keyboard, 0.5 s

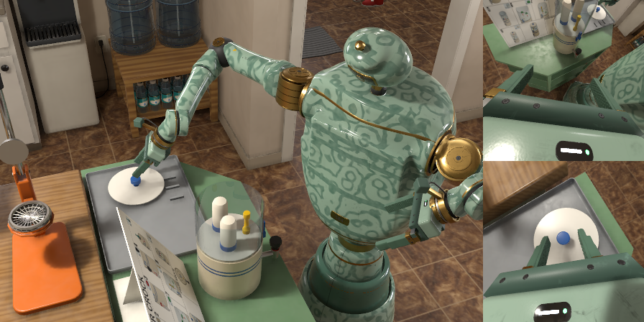R -297 1180 1363, -61 79 -3, -6 -1 100, 54. L 332 928 887, -71 66 25, 33 0 94, 110. Base. Camera 1266, 1 65 76, 100 -2 0

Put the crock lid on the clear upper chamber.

R> a8 f42 s6
